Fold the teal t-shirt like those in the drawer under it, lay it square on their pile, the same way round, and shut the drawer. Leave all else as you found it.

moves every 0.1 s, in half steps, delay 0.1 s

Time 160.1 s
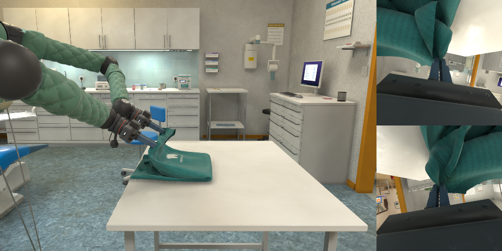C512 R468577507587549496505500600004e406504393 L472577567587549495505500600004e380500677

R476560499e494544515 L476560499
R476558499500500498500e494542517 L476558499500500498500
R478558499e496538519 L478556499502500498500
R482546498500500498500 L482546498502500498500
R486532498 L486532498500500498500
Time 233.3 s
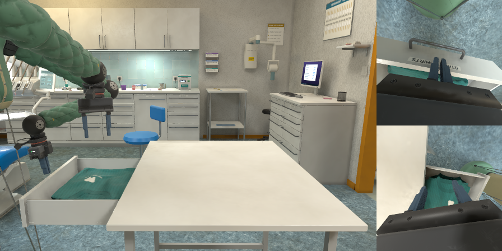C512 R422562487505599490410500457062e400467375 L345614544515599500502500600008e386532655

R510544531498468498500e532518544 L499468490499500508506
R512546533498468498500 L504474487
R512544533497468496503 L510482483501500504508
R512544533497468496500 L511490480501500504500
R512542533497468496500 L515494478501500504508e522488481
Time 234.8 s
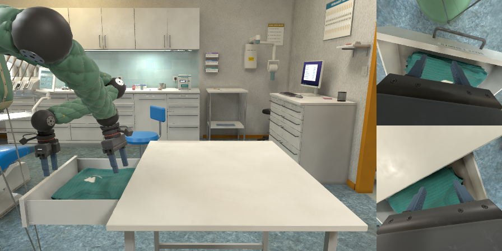C512 R435603515522597495479500402068e418484410 L359609526504600500502500600060e398529640

R509550523499480496500e508530533 L511528480501500504500
R509556519501484496500 L510546483501500504504e502512486
R506560515502488498500 L506558485e498518486
R508558513500488498500 L506562485498500502500e494522487
R505548509500488498500 L504552487
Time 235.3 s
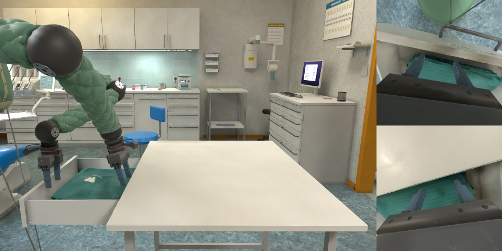C512 R438619521525597499494500400071e420493419 L362622521501600500502500600068e398534636

R505532505500492498500 L503534492500500502500
R500514502 L499516496
R498502500502498500500
R498496500502498500497
hold
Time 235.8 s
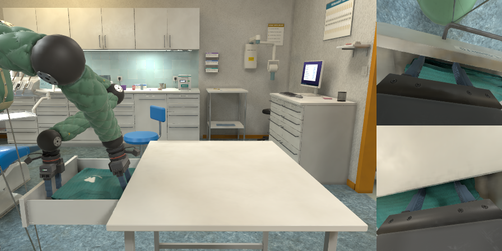C512 R438623522525597500499500400071e419496420 L363627520500600500502500600068e397536634

hold
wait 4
R498496498500500500503
hold
hold
R498498498
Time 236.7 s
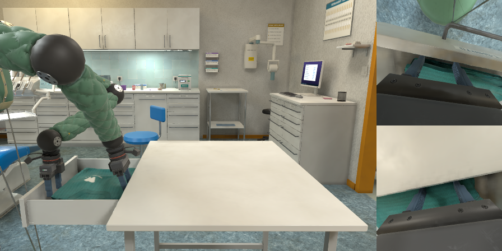C512 R438623522525597500499500400071e419496420 L363627520500600500502500600068e397536635

R498498498500500500497
hold
hold
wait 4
R498502500500500500503
R498504500
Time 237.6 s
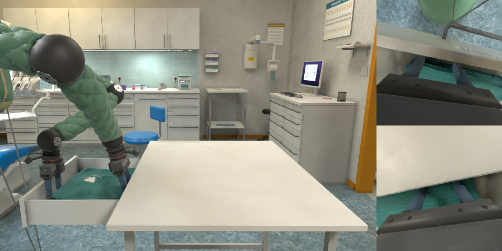C512 R438624521525597500499500400068e419496420 L363627520500600500502500600068e397536635

R498506498
R498504498500500498497
R498504498
R498504500
R498504500
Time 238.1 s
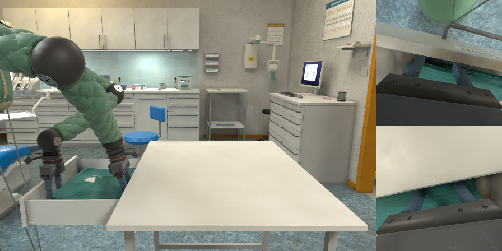C512 R438626521526597500499500400068e419497420 L363627520500600500502500600068e397536635

R498504498
R498504498
R498506498
R498506498500500500503
R498496498500500500503
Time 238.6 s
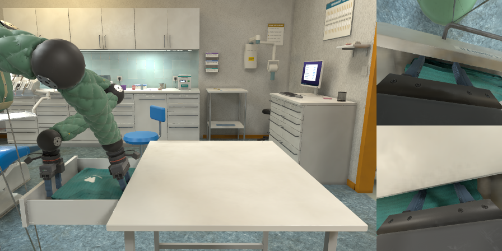C512 R438627522526597500499500400068e419498421 L363627520500600500502500600068e397536634

R498494498500500500503
hold
hold
hold
hold
R498498500500500500497
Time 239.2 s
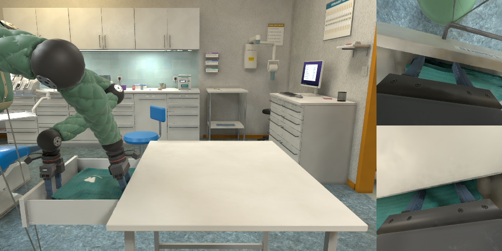C512 R438627521526597500499501400071e419498420 L363627520500600500502500600068e397536635

hold
R498498498 L500498500
R496498499 L502500500
R494498499 L506500499
R492498499 L506500499
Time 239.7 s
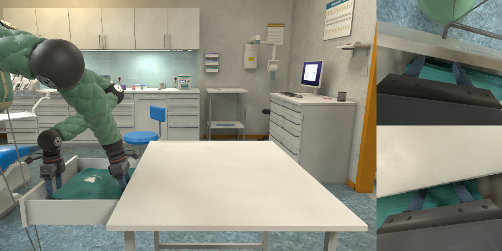C512 R438627522526597500499501400068e419498420 L364627520500600500502500600068e397536635

R492498499498502500503 L506500499
R492500499 L506502499
R490500499 L506502499
R490498499500500500497 L506500499
R492498499 L506500497
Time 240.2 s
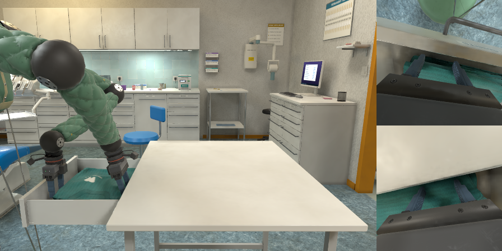C512 R436627522526597499498500400071e419499420 L366628520500600500502500600068e397535635

R494498499 L506500497
R492498499 L506500499
R492498499 L506500499
R492498499 L506500499
R494498499 L508500499
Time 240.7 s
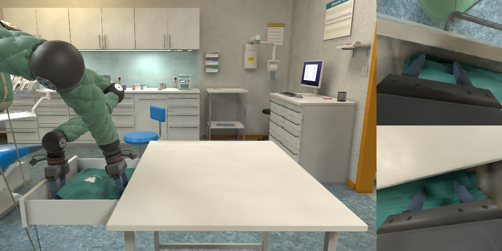C512 R435627522526597499498500400068e419499420 L368629520500600500502500600068e397535635

R494498499500500500503 L508500499
R494498499 L506500499
R494498499 L504500499
R496498499500498500497
hold
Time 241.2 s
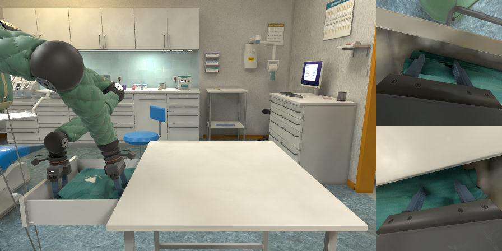C512 R434627522526597499498500400071e419499420 L370629520500600500502500600068e397535635

R498498500
hold
hold
R498498498
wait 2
R498498498500500500503
R498494498
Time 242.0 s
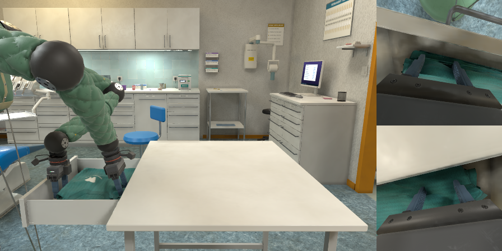C512 R434627522526597500498500400068e419499420 L370629520500600500502500600068e397535635

R496482499 L492498499
R496466499500500500497 L484494500e503498496
R493450493500502500500 L478486501e504496497
R490440487500506500500 L478480501e502496500
R487442480500516502500 L482476500e502494502
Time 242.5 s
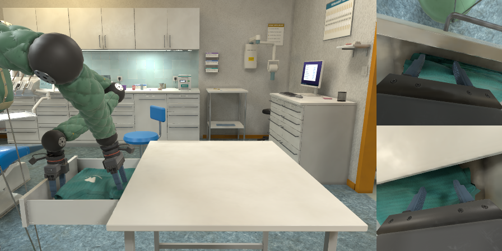C512 R432617520526597499496500400068e419493416 L366627520500600500502500600068e398534635

R487448476501526504500 L490476501500500500497e505488505
R488444469503532504500 L494472503
R486442468503532504500 L497470504
R483442464501530506500 L497470504
R483438466501530506500e489470461 L497468504
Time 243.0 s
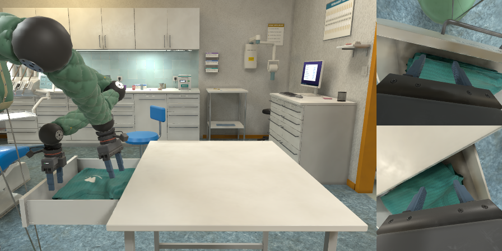C512 R429602512521598494469501405068e416486406 L365619521500600500502500600065e398532637

R483440466503532504500 L497468504
R483440466503532504500 L497468504502500500497
R483440466501530506500 L495470505
R483440466501530506500 L495470505e507478507
R484440468503532504500 L495470505e507478507
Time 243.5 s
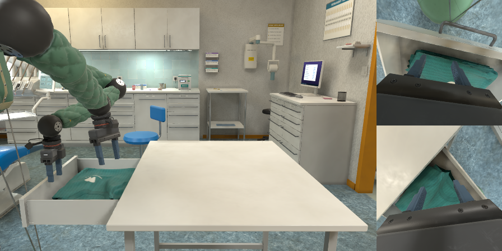C512 R425586503514599491442501418068e411479394 L364611523500600501502499600062e400528639

R484442470503532504500 L495472505500500500495e505482507
R484442470501530504500 L495478507
R486442472500530502505 L493482509500500500494
R486438474500532502500 L491486511
R487438476500532502510e485470476 L490492513500500498494
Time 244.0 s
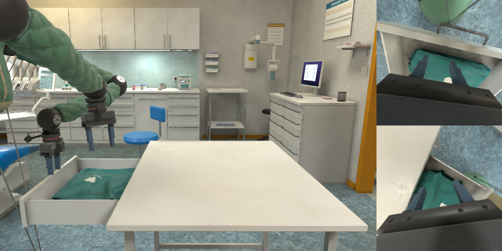C512 R421570494509599489421500439068e405472383 L363606525500600500502500600051e400525641

R487440476500530500500 L490496513
R489438475498532500515 L490496513500500498494
R487438476498532500500 L490496513500500498500
R487438476500532500520 L490496515500500498494
R486438474500532500500 L488496516
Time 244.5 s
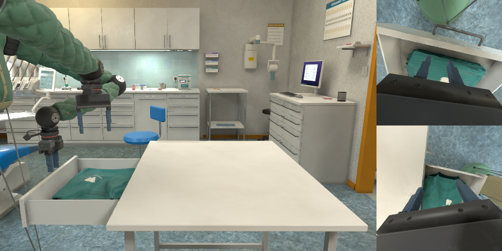C512 R418553488505599487406500466088e400464375 L361605528502600500502500600033e398525644

R487442478500530500500 L490496513502500498497
R492452483500524500500e486478486 L491496511
R492468487498516500500 L493496507500500498500
R495482495498510500500 L495498505
R496494501500504500503
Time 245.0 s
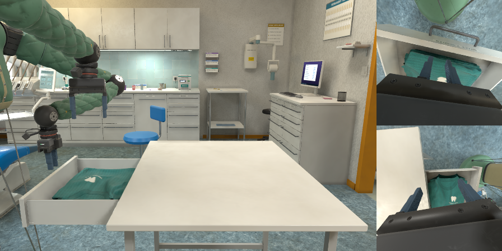C512 R416543483502599486401500485088e396459370 L359605531503600500502500600030e396525646

hold
hold
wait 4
R498498502
R499498504
hold
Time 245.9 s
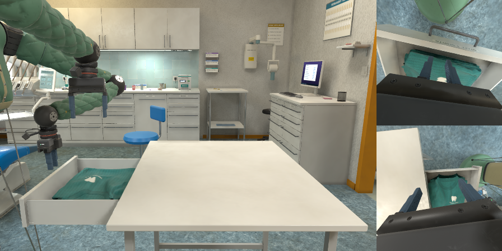C512 R416543483503599486401500485091e396459371 L359605531503600500502500600030e396525646

hold
L496498503500500500493
L487500512
L475502526500500498487e487496522
L461506542499500494500e476498535
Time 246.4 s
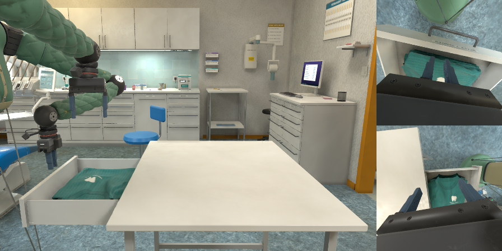C512 R417543483502599486401500485091e396459371 L357605532504600500502499600013e395525649

L450510551499500494489e468502545
L449518553499500492500e460510546
L456528546499500490500e459514540
L474550530500500486500e468524518
L493564511500500484500e478532499
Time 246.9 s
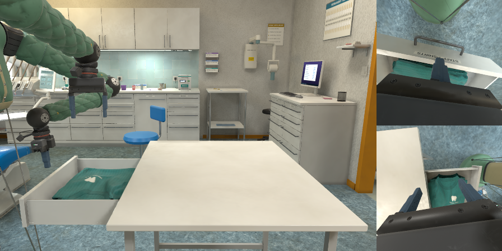C512 R416543484503599486401500485091e396459371 L346611545511599499502500600000e385530658

L502558500500500486500e487530492
L500540498501500490500e493520493
L498520498
L498506500
hold
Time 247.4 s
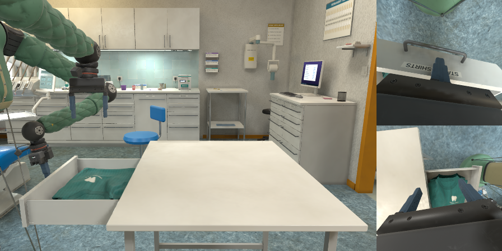C512 R417543483502599486401500485091e396459371 L346623545521598500502500600000e382536656

hold
L504498499
L510498501500500498500
L512498500
L514498500500500498500
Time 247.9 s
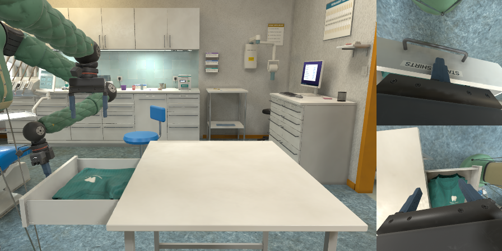C512 R416543483503599486401500485091e396459371 L348623545521598500502500600000e382535656

L518496500
L520496499500500498500e510484503
L532496500e514480500
L540496499499500496500e514476502
L548496500499500494500e510476503
